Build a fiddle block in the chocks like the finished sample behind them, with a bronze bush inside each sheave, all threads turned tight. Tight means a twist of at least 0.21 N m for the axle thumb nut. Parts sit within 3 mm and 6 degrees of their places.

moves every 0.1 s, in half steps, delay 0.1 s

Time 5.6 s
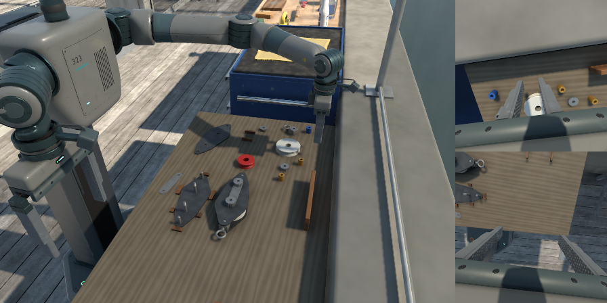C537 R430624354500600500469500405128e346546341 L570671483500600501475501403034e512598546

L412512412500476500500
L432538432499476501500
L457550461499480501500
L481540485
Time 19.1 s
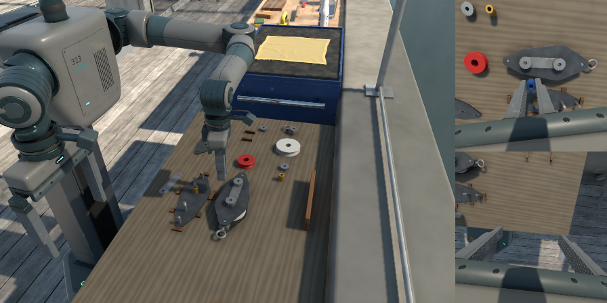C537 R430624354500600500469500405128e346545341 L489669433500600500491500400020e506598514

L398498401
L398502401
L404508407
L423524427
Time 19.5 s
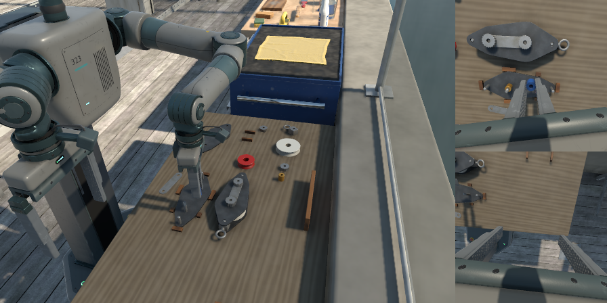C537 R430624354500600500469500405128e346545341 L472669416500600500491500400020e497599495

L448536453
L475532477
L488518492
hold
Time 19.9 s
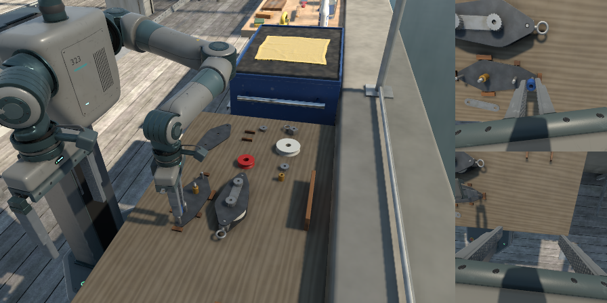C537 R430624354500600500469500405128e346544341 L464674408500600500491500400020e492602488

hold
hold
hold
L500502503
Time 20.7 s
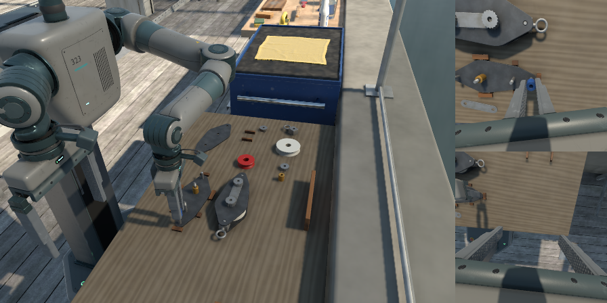C537 R430624354500600500469500405128e346544341 L463677408500600500490500400020e492604488

L499534501
L500532503
L499526504
L497516503
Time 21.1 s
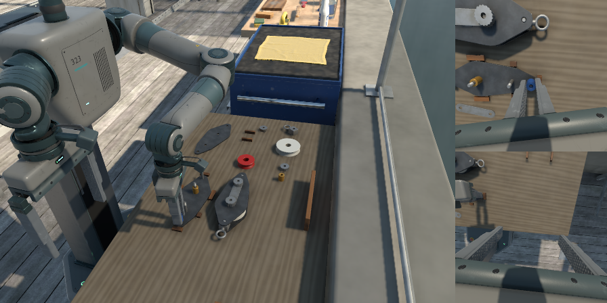C537 R430624354500600500469500405128e346544341 L463682407500600501490501400020e491607487

hold
hold
hold
hold
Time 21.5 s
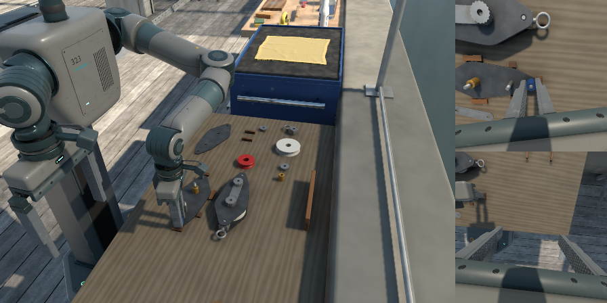C537 R430624354500600500469500405128e346544341 L463684408500600500490500400020e491607487

hold
L500498503500500500511
hold
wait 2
L499486501
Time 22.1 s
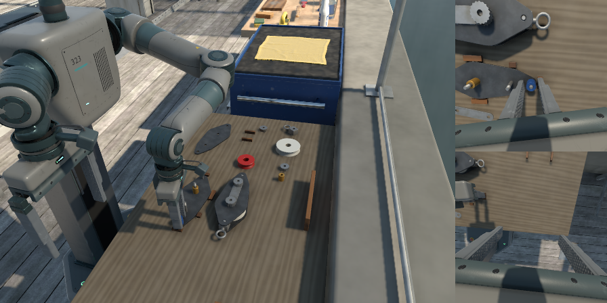C537 R430624354500600500469500405128e346544341 L463684408500600501490501400031e491607487

L499464501
L510440509499498499500
L534420523500496500500
L563424541500492500500
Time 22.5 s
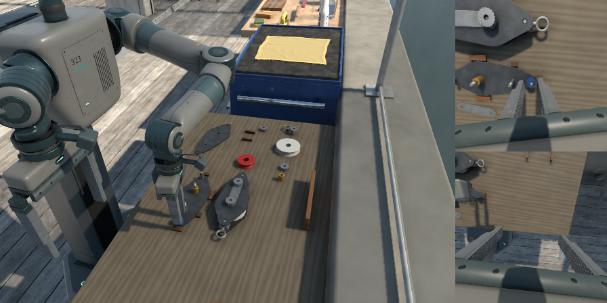C537 R430624354500600500469500405128e346544341 L465676408500600500491500400031e493603489

L589446557500490500500
L605472566500486500503
L614488571500486500500
L615494570500486500500
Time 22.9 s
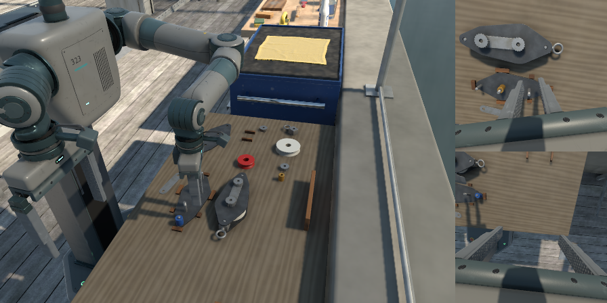C537 R430624354500600500469500405128e346544341 L482669418500600500498500400034e501598501

L614498571500486500500
L615498570500484500500
L615498573500484500500
L616498571500484500500
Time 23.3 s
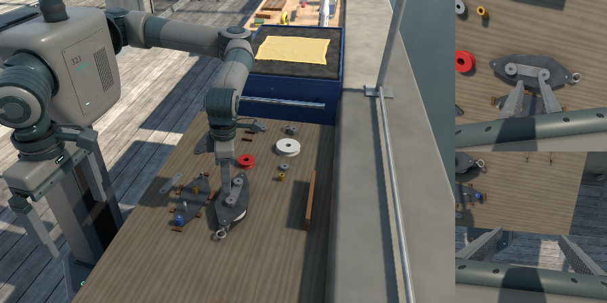C537 R430624354500600500469500405128e346545341 L501669429499600500507500400034e506598515

L616498571501486499500
L616498571501486499500
L615498570501486499500
L612504570499484499500
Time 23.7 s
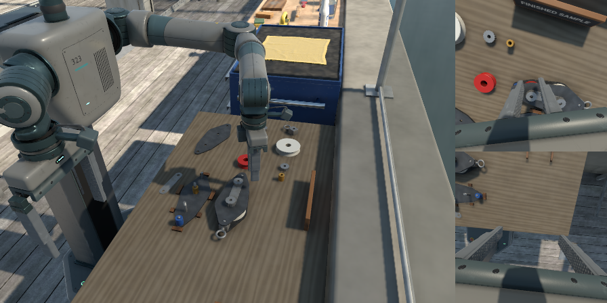C537 R430624354500600500469500405128e346545341 L521669441499600500515501401034e509597525

L609516567499484499500
L590532558499486499500
L561548540501490499500
L532546521501492499500
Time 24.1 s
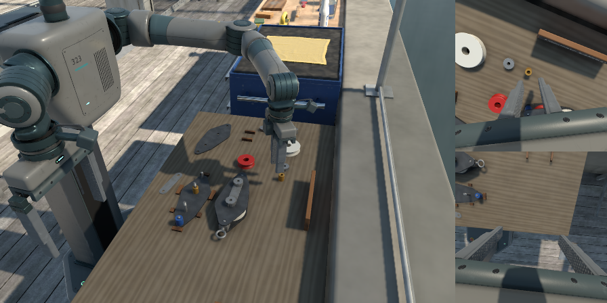C537 R430624354500600500469500405128e346545341 L537674450499600500523500403034e510600531

L510530509
hold
hold
hold
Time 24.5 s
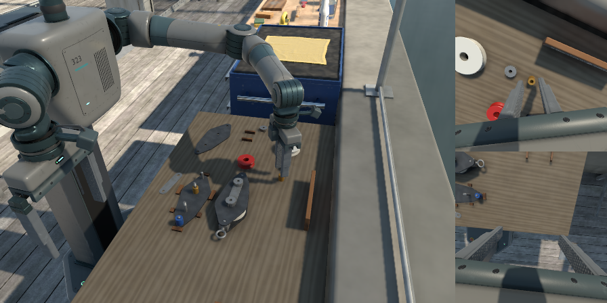C537 R430624354500600500469500405128e346545341 L539678451500600500525501403034e510602531

hold
L500514500
L500530500499502499500
L499540499
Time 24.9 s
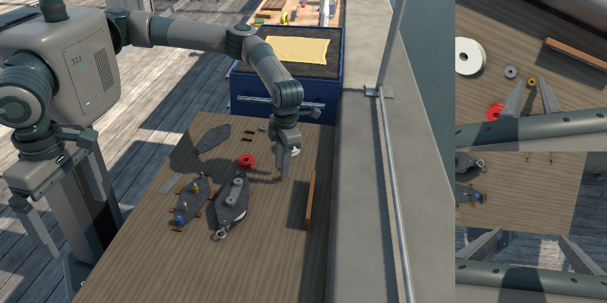C537 R430624354500600500469500405128e346545341 L539680451500600500525500403034e510603531

L499534501
L499522501
hold
hold
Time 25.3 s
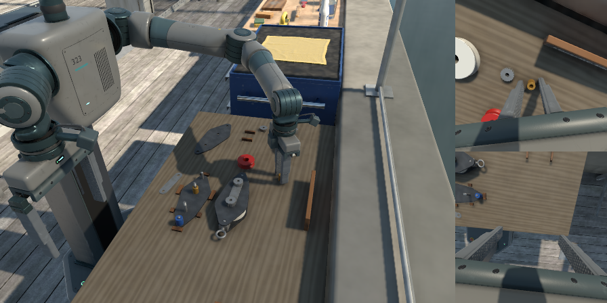C537 R430624354500600500469500405128e346545341 L539685451500600500524500403034e510606531

L499498501500500500466
hold
hold
hold
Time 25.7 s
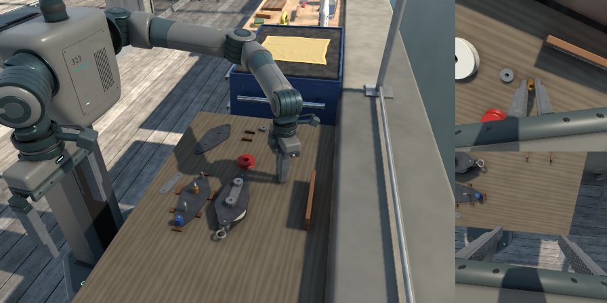C537 R430624354500600500469500405128e346545341 L539685451500600500524500403016e510606530

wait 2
L497476503
L494450500
L477422493499498499500
L451412482500496500500
L421426468500494500500
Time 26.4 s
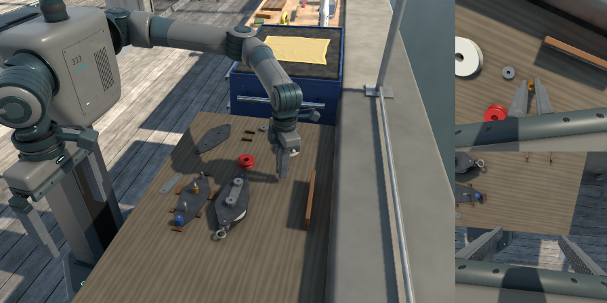C537 R430624354500600500469500405128e346545341 L537677450501600500525499403016e510600531

L398452458501494501500
L383476450500492503500
L376490446499492501500
L374496448499492501500
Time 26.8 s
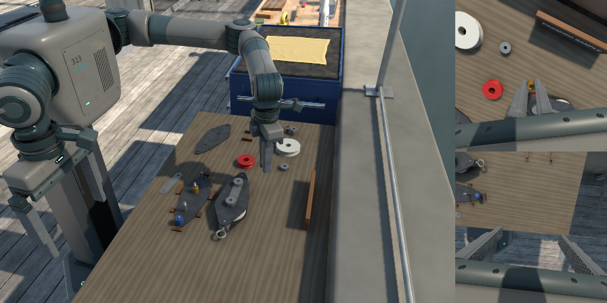C537 R430624354500600500469500405128e346545341 L521669443501600500529500404016e510597527

L373498446500492500500
L374498448500492500500
L374498448499492501500
L374498448499492501500
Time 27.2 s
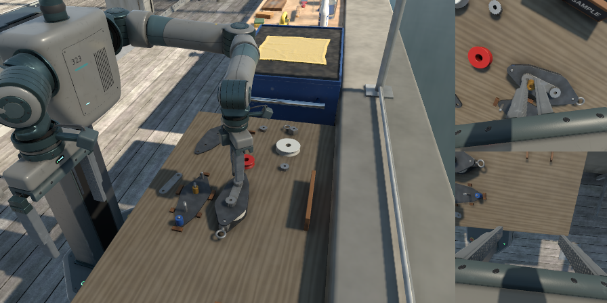C537 R430624354500600500469500405128e346545341 L500669433501600500534500406016e507598517

L374498448499492501500
L376500446500492500500
L379502449500492500500
L400510458500492500500
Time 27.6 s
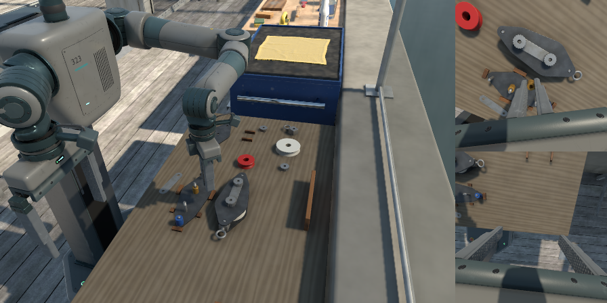C537 R430624354500600500469500405128e346545341 L479669424501600500538500407016e502599504

L425518469499494501500
L458518483
L480510495
hold
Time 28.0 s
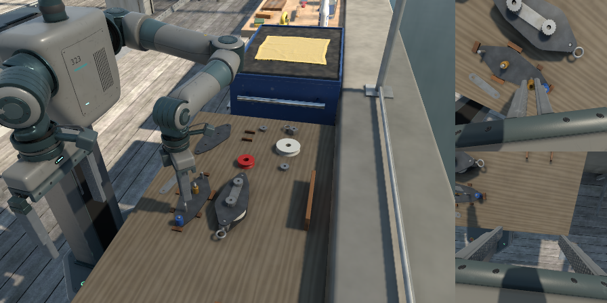C537 R430624354500600500469500405128e346544341 L467672419500600500541500409016e499601498

hold
hold
L499502501
L499508501503500500500
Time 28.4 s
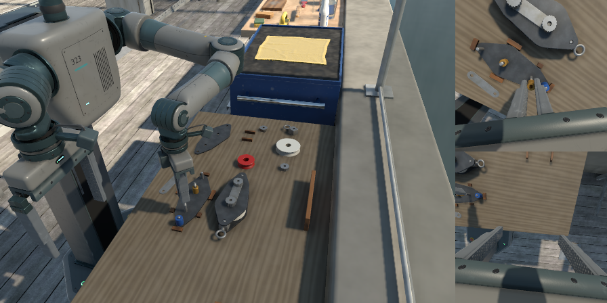C537 R430624354500600500469500405128e346545341 L467672419500600499541499409016e499601498

L499514501
L500520503
L500530503
L500542503
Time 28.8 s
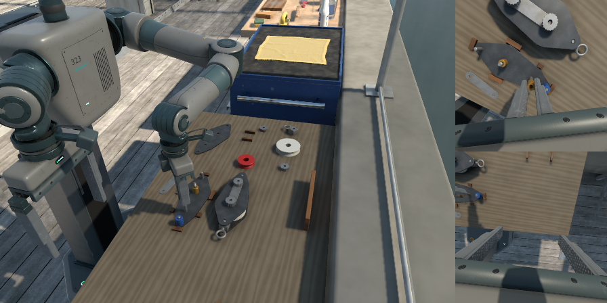C537 R430624354500600500469500405128e346545341 L467676418500600501541501409016e498603497

L500548503
L497544503
L497528503
L499512501
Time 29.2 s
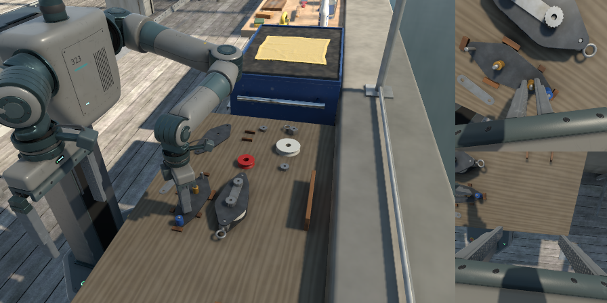C537 R430624354500600500469500405128e346545341 L467683419500600501541501409016e497608497

hold
hold
hold
L497500503500500500512
hold
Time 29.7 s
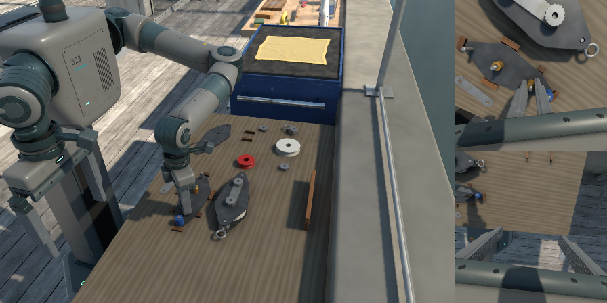C537 R430624354500600500469500405128e346545341 L467684419500600501541501409020e497608497

hold
hold
L499484501
L500464503
L510438512
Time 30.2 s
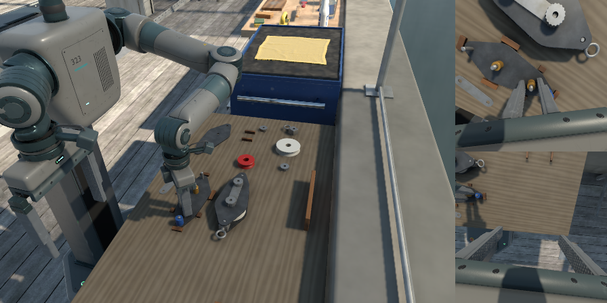C537 R430624354500600500469500405128e346545341 L466683418500600501541501409028e497607497

L530420530499498499500
L555424553
L578446571500494500500
L592472584500494500540
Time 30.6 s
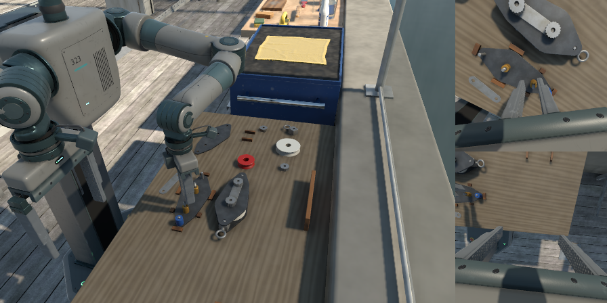C537 R429624354500600500469500405128e346545341 L472671424501600500542500409028e503600505

L597488589501494501540
L600496592500494500540
L599498593500494500532
L599498593500494500500
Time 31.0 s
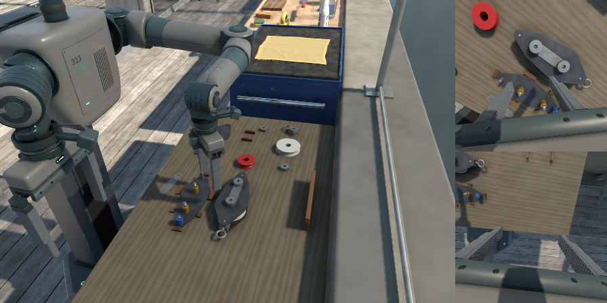C537 R430624354500600500469500405128e346545341 L489669438500600500545500411096e509598523

L599498593500494500500
L600498592500494500500
L600498592500494500500
L600498592501494499500
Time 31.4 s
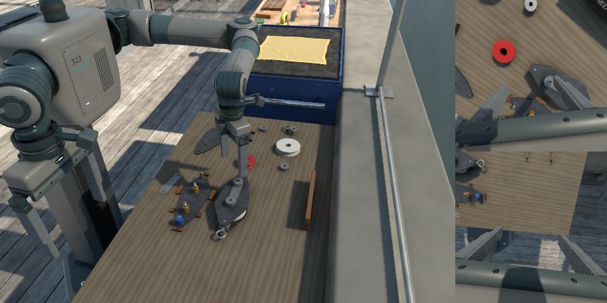C537 R430624354500600500469500405128e346545341 L506669453500600500548500412100e512598540

L599498593501494499500
L599498593501494499500
L600498592500494500500
L600498592500494500500
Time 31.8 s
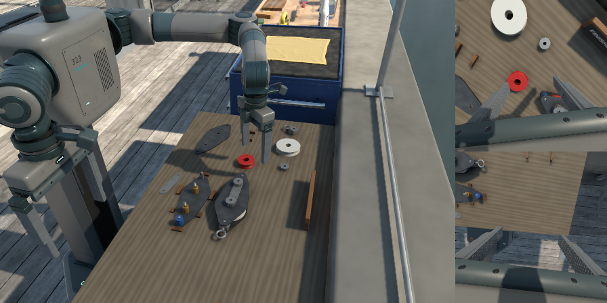C537 R430624354500600500469500405128e346545341 L523669468500600500551500414100e512598554

L600500592500494500500
L598506592501494499500
L595518589501494499500
L578532574501494499500
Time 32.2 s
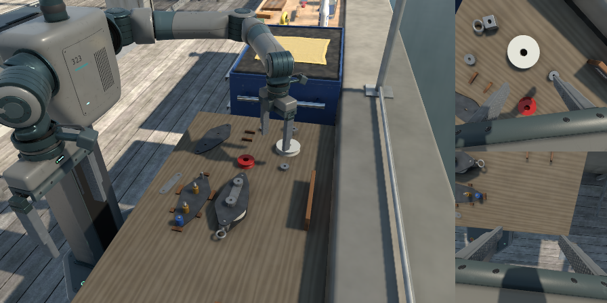C537 R430624354500600500469500405128e346545341 L540670483499600500554501416100e511598564

L553548551
L527546527500496497500
L509530511
hold
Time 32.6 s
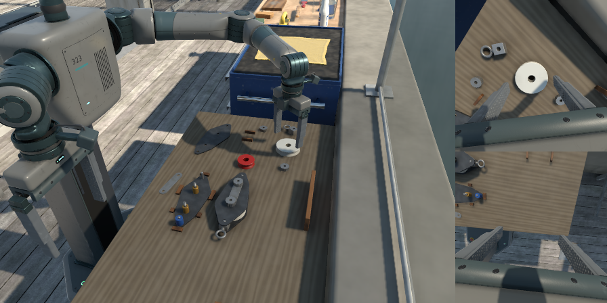C537 R430624354500600500469500405128e346545341 L549677491500600501556501417100e510602566

hold
hold
L499514499499500501500
L499530499
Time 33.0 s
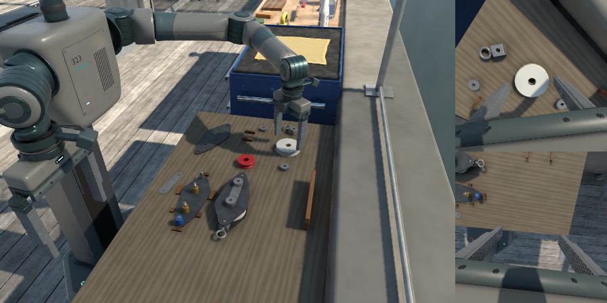C537 R430624354500600500469500405128e346545341 L549678491500600501557500418100e510602566

L499538499
L497534500
L499522501
hold
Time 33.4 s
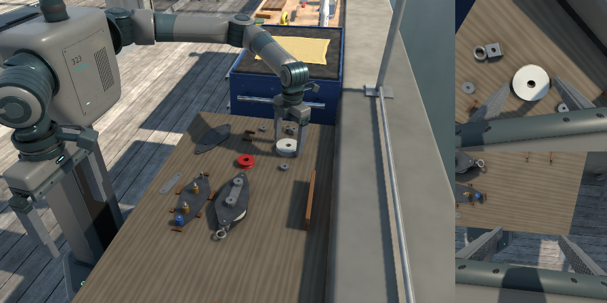C537 R430624354500600500469500405128e346545341 L549684490499600500557500418100e510605565

hold
L499500501499500499460
L499498501499500499460
L497498503500500500460
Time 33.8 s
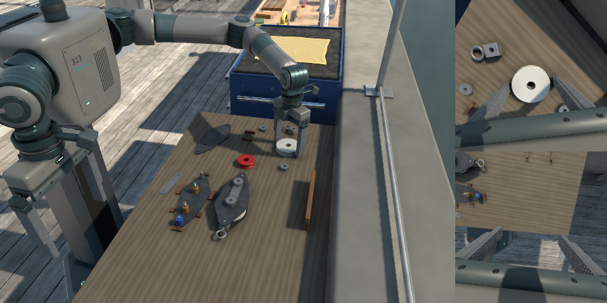C537 R430624354500600500469500405128e346545341 L549685490500600500557500418085e510606566

L497498503500500500490
L499498501500500500490
L499498501500500500490
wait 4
L499474501
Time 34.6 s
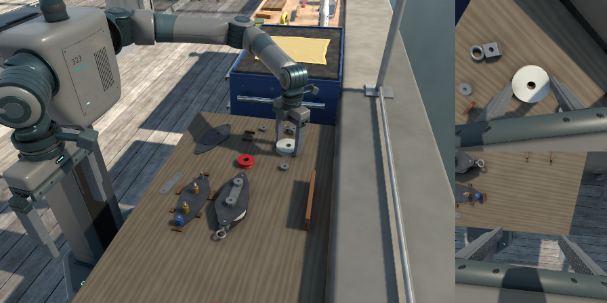C537 R430624354500600500469500405128e346545341 L549685490500600500557500418082e510606565

L494448500e504466498
L477420487500496500500e504456498
L453410471500490500500e504450496
L424428452500482500500e505468483
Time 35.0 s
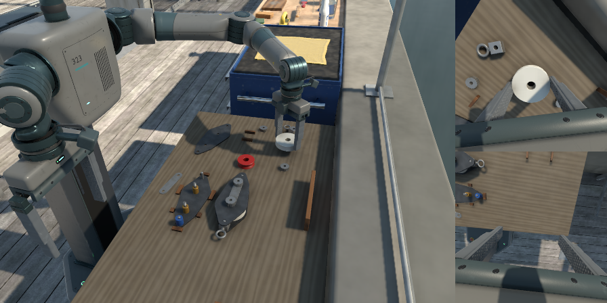C537 R430624354500600500469500405128e346545341 L546675488500600500558500419082e511599566

L402452438500476500500e506482470
L389478429499472501500e505496462
L385490425499470501500
L383496423499470501500
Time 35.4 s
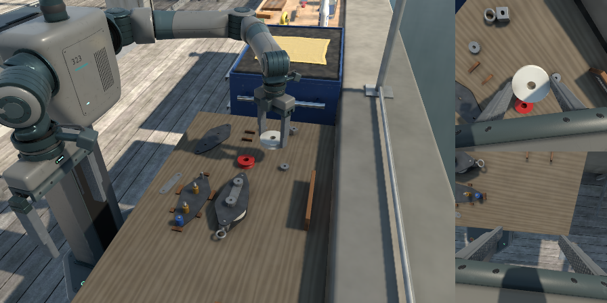C537 R430624354500600500469500405128e346545341 L529669477500600500570500429082e511597561

L383498423499470501500
L382498425499470501500
L383498426500470500500
L383498426500470500500
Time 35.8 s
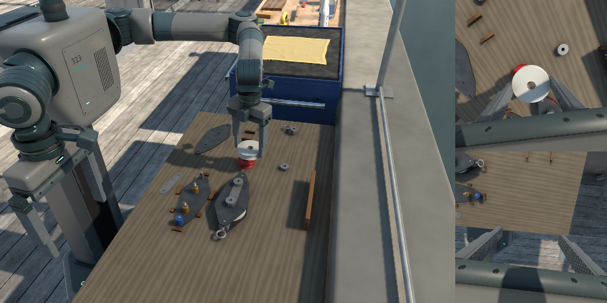C537 R430624354500600500469500405128e346545341 L510669464500600500582500442082e512598549

L385498425500472500500
L383498423499472501500
L383496423499470501500
L383498423499470501500
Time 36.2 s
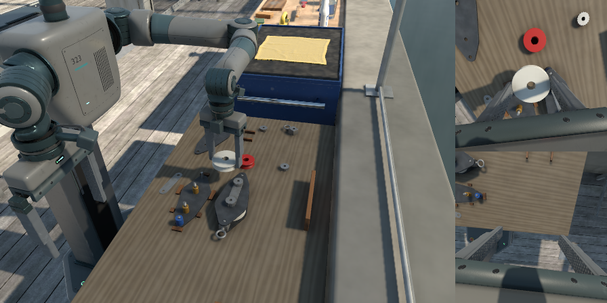C537 R430624354500600500469500405128e346545341 L491669451500600500590500457082e511600533

L388500427499470501500
L405510441499476501500
L430518458500480500500
L459518476
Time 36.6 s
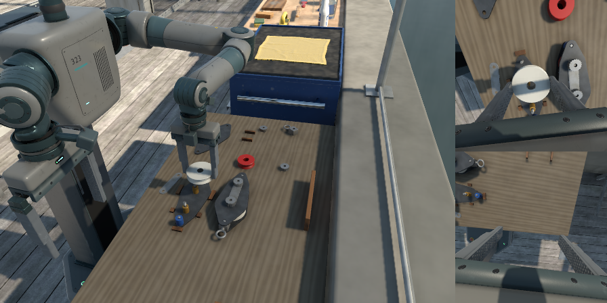C537 R430624354500600500469500405128e346544341 L474671440500600500596500471082e507602518

hold
hold
L497498503499500501500
hold
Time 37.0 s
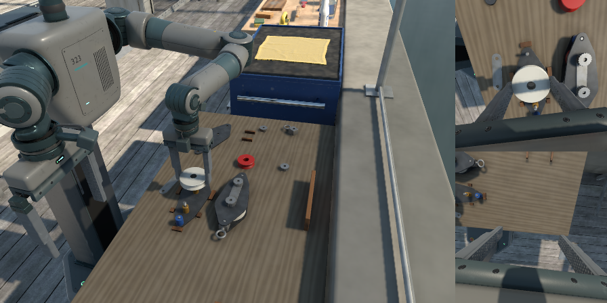C537 R430624354500600500469500405128e346544341 L472672438500600500596500473082e506603516

hold
L500514503
L500530503
L502538504
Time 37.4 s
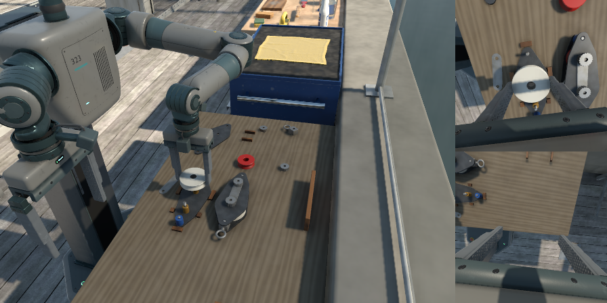C537 R430624354500600500469500405128e346544341 L472674438500600500596500473082e506605516

L500536503
L500536503
L499540501
L499542501e496520496
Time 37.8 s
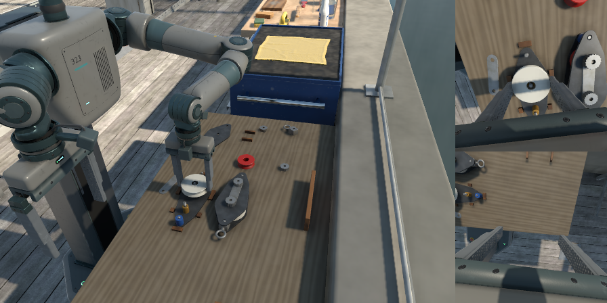C537 R430624354500600500469500405128e346544341 L472681438499600500596500473082e506609517

L499540501
L499526501
hold
hold
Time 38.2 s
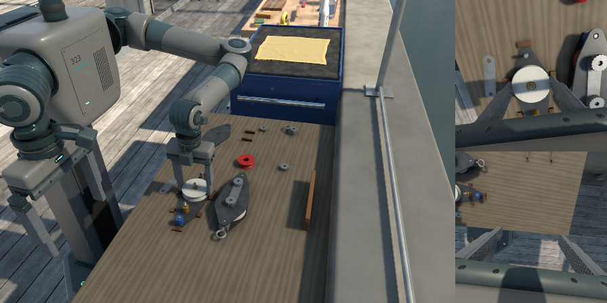C537 R429624354500600500469500405128e346545341 L472684438500600500596500473082e505610516

hold
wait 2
L497510503
L497502503
L497500503
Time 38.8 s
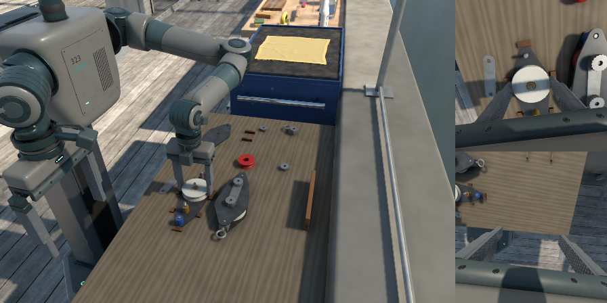C537 R429624354500600500469500405128e346545341 L472684438500600500596500473082e505610516

L497500503500500500512
hold
hold
hold
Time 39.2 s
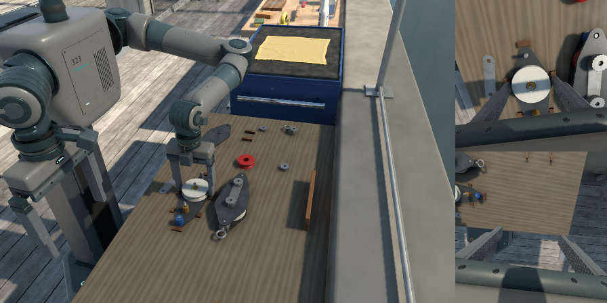C537 R430624354500600500469500405128e346545341 L472684438500600500596500473094e506610516

L500494503
L500476503
L503452506
L519428520
L540420539
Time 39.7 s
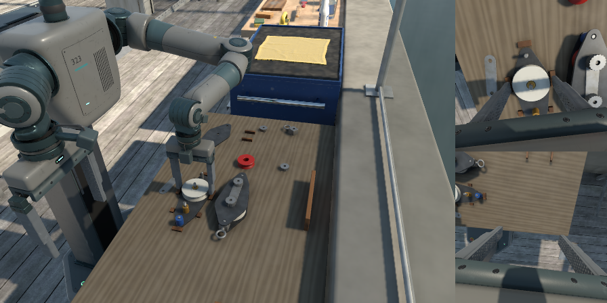C537 R430624354500600500469500405128e346545341 L472679438500600500596500473094e506606517

L566434561
L584458577500500500480
L595482586
L597492589
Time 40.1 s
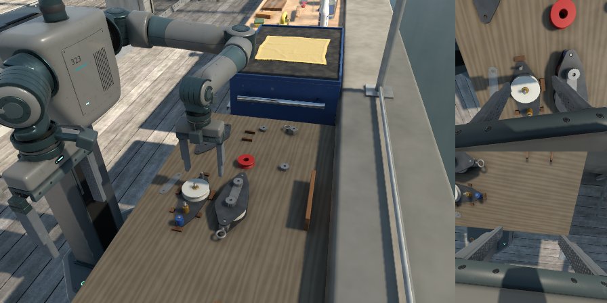C537 R430624354500600500469500405128e346545341 L484670448500600499596500473079e510600532

L599498590
L600500589
L596512588
L589524581
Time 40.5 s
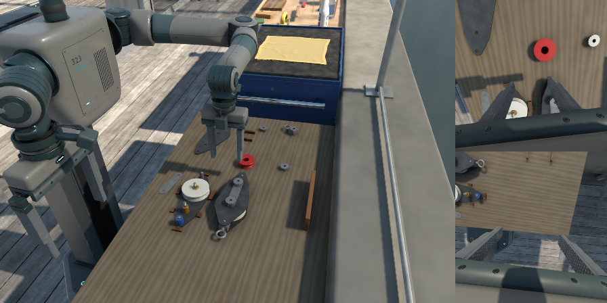C537 R430624354500600500469500405128e346545341 L501669463499600499596500473074e512600550

L565542562
L539550538
L516540518
hold
